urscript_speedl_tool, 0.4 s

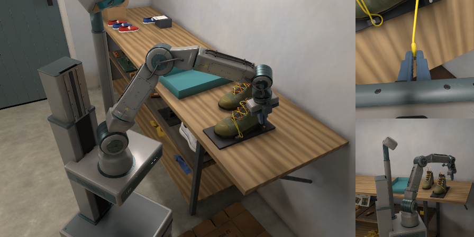R 369 659 829, 28 95 14, 92 -31 25, 5. Base. Camera 820, 2 62 78, 100 -4 0

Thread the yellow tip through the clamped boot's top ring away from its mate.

speedl(in_tool([-0.247, -0.119, -0.058, 0.43, -0.17, 0.54]), a=5)
rq_move(254)
set_base([0.000, 0.000, 0.000])
